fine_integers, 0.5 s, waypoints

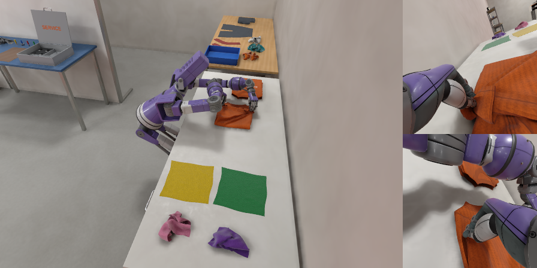R 432 148 845, -1 -17 -99, 76 63 -11, 0, tips 11 49 122, 20 41 122, 7 57 129, -13 47 122. L 688 103 848, -1 -38 -93, -43 84 -34, 0, tips 15 -38 126, 21 -54 126, 9 -53 127, -13 -48 122. Base. Camera 512 -1533 1956, -10 75 -66, 99 15 2
43218,14834,84543,12930,27804,-2418,0,1122,4930,12184,2036,4150,12228,701,5699,12902,-1257,4650,12189,68788,10301,84799,6502,-29234,5676,0,1532,-3842,12589,2100,-5374,12606,887,-5273,12702,-1296,-4775,12169,0,0,0

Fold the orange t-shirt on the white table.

43425,15930,84148,12922,27807,-2303,13,1927,7793,10475,1824,2783,11415,489,3759,11945,-1256,4644,12188,67830,10479,84665,6526,-29280,5485,0,2014,-8003,10408,1922,-3066,11461,469,-3773,11870,-1259,-4779,12195,-5,31,1
